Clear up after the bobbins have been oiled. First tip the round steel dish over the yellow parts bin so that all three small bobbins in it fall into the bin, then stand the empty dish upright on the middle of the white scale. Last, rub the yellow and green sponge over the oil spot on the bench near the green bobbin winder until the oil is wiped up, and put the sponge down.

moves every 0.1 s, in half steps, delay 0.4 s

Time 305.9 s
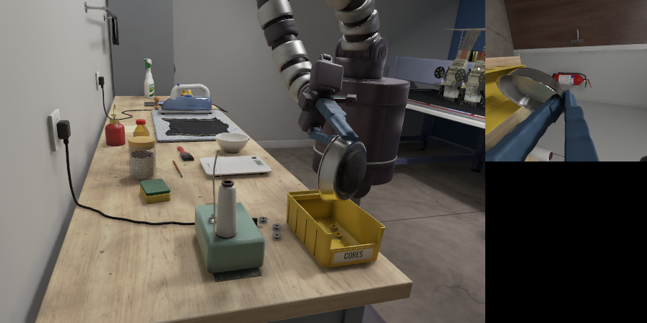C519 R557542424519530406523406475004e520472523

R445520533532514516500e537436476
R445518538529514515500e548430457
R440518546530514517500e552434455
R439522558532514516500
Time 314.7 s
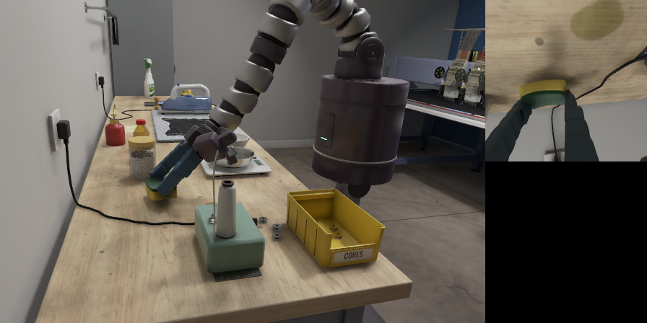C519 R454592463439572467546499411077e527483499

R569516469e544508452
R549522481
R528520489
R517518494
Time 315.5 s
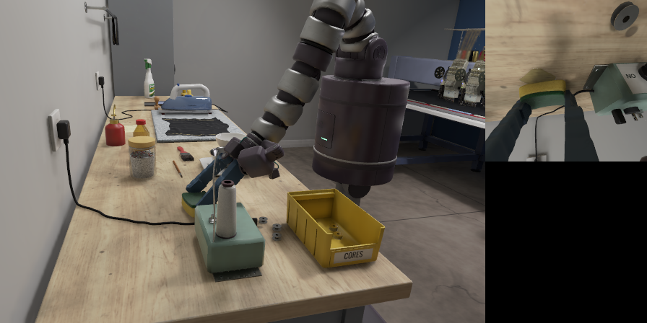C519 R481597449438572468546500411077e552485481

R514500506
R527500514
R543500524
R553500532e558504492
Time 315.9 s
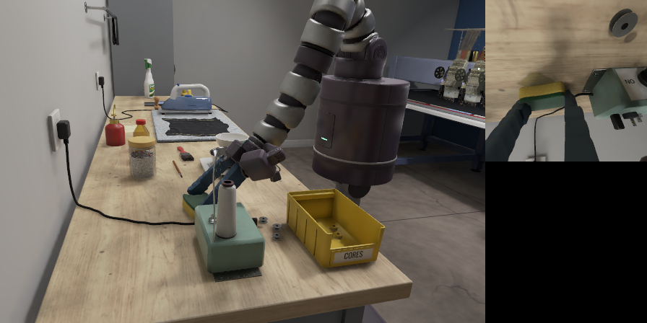C519 R481598449438572468546500411077e552486480

R558500537e556504487
R552500535e552506488
R526498525e526506494
R495500513e494500501
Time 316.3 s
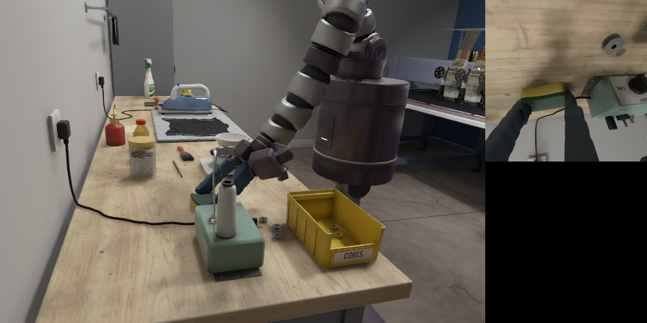C519 R488598452439572467547500412077e559487480

R465500497e461496507
R447498483e435494509
R440498473
R442498472
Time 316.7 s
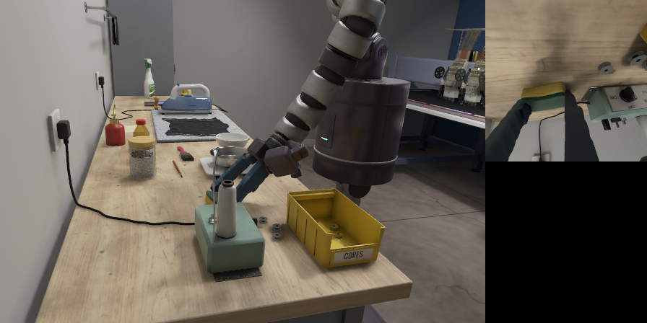C519 R496598457439572467547499412077e568488479

R454498478
R471498485
R486498494
hold
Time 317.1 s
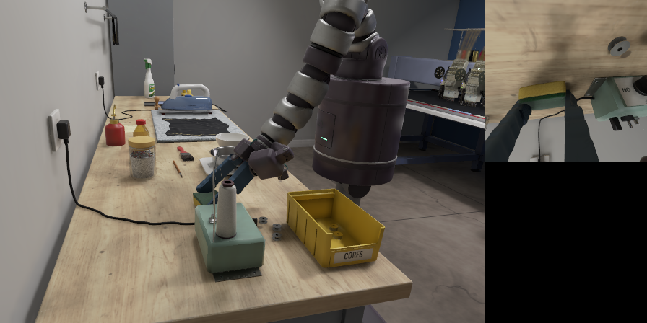C519 R486598453438572469545501411077e558487480

hold
hold
R496490502
R490478507
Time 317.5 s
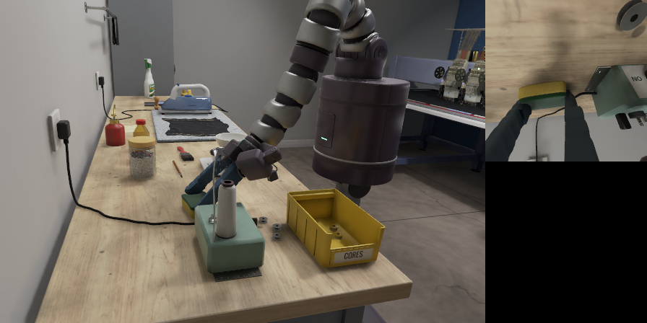C519 R479598450438572469545500411077e549486481

R476468516
R461462525
R440472538
R425486547
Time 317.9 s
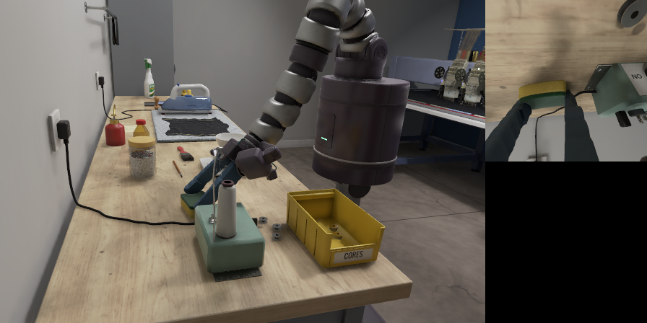C519 R479597450438572468546500411077e549485481

R427500546
R435506540
R452514530
R473522522
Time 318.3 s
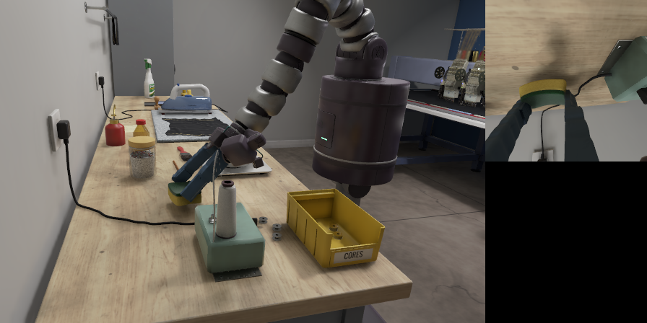C519 R468591456439572468546500411077e543481486

R490522511
R498514505
R499504503
hold
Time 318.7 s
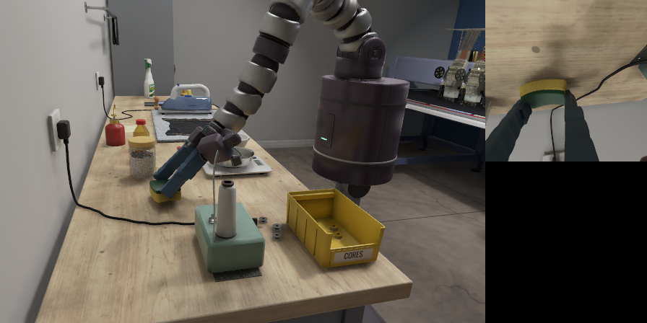C519 R455594463438572468546500411077e528482495

hold
R501498502500500500539
hold
hold
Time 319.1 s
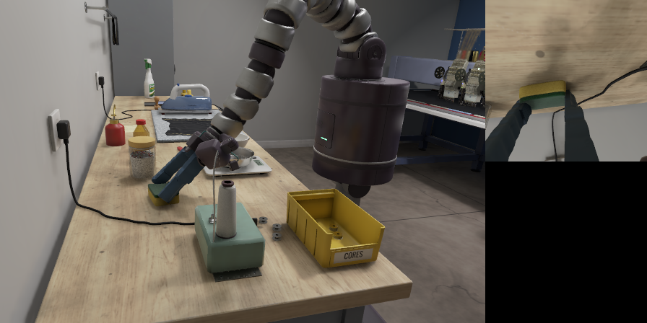C519 R454597464438572468546500411077e525486497

hold
hold
hold
R501494502
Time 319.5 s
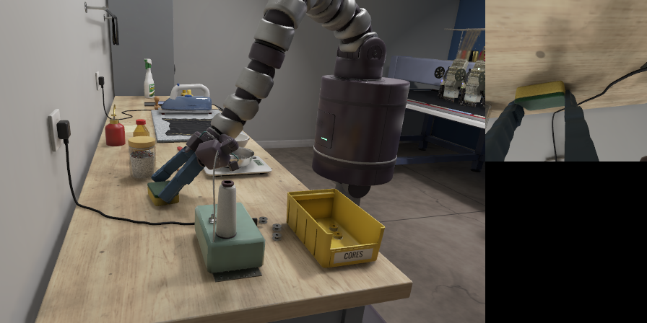C519 R454597464438572468546500411100e525486497

R504490503
R507482501
R511468499
R516454501
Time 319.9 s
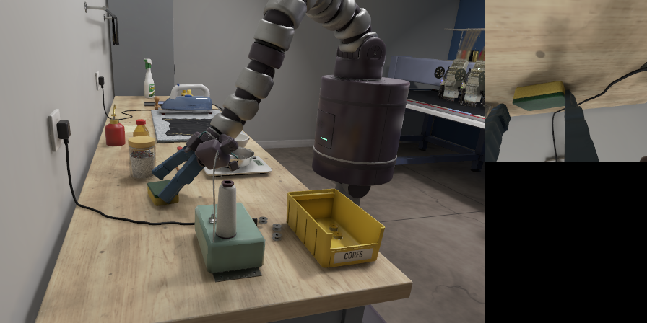C519 R454597464438572468546500411116e524486497

R522440505
R522428509
R520418510
R522416514
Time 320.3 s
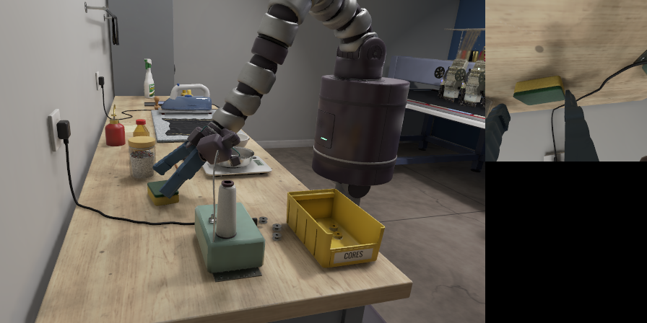C519 R455593464438572468546500411116e527483496

R521422512
R517434512
R512452507
R507468505
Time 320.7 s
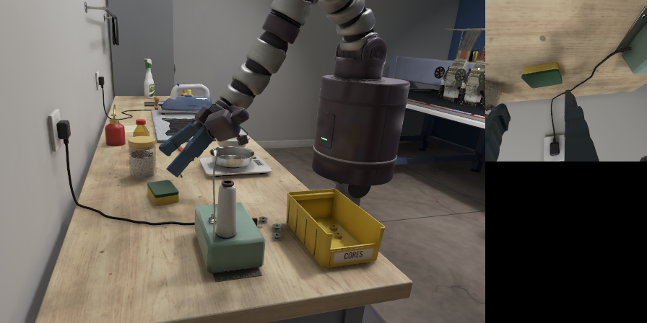C519 R460577465439572467547499412116e535470494

R504484505
hold
hold
R502498504
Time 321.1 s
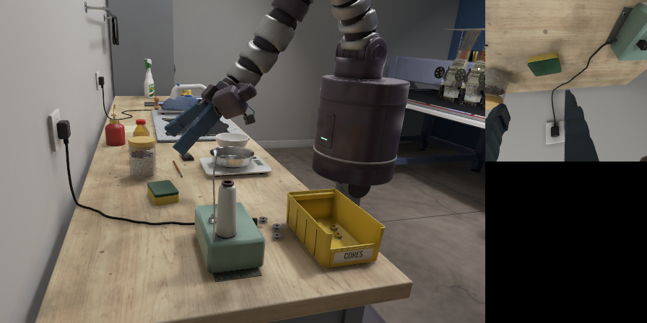C519 R464565467438572468546500411116e540457495

hold
hold
hold
hold
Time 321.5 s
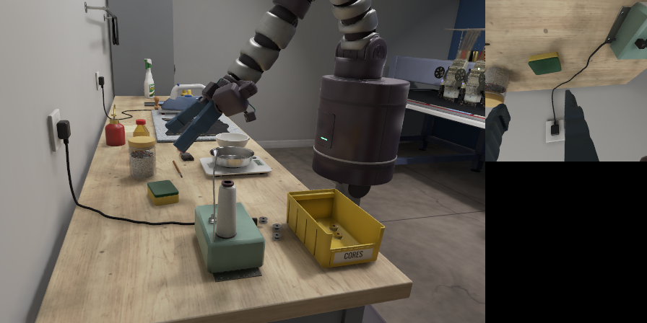C519 R464564467438572468546500411116e541455495

R502496504
hold
hold
hold
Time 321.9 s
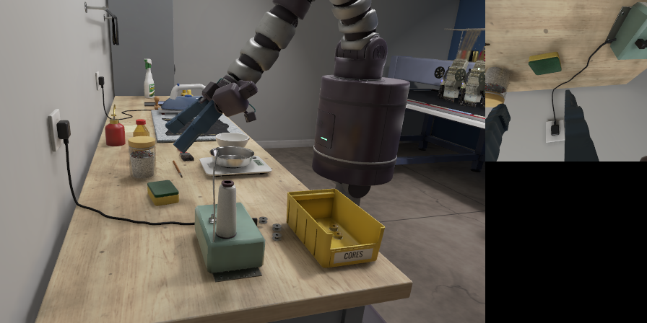C519 R464564467438572468546500411116e541455495

hold
hold
hold
hold
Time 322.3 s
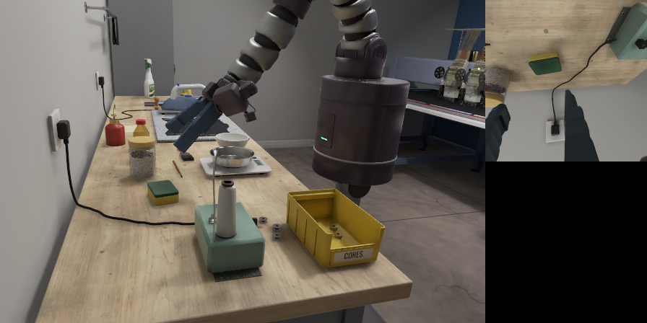C519 R464564467438572468546500411116e541455495

hold
hold
hold
hold
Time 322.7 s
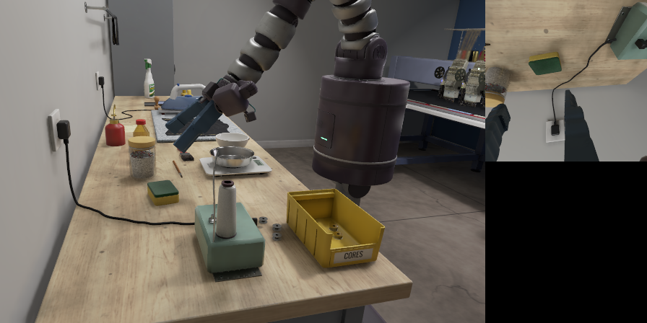C519 R464564467438572468546500411116e541455495

hold
hold
hold
hold
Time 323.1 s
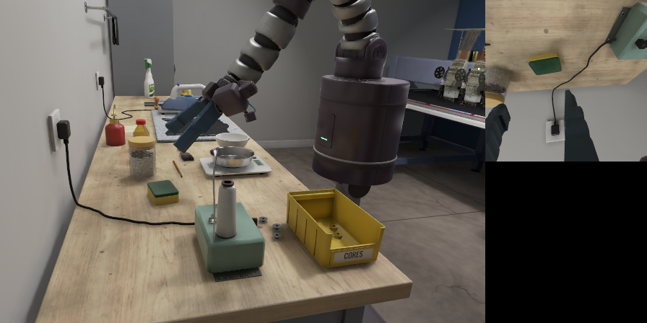C519 R464564467438572468546500411116e541455495

done
